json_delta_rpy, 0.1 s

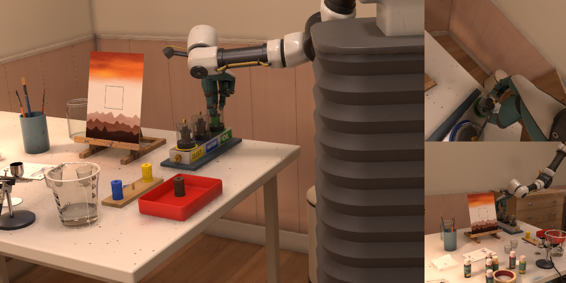R 390 -524 838, 0 0 -100, -23 -97 0, 40, tips 15 19 124, 24 74 125, 6 73 125, -10 43 56, -22 42 50. Base. Camera 205 1306 1338, 10 -95 -31, -99 -9 -6

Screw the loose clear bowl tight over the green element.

{"arm": {"position": {"x": 0.5, "y": 0.1, "z": -0.3}, "rotation": {"roll": -0.1, "pitch": 0.1, "yaw": -10.2}, "grip": 0.26}}
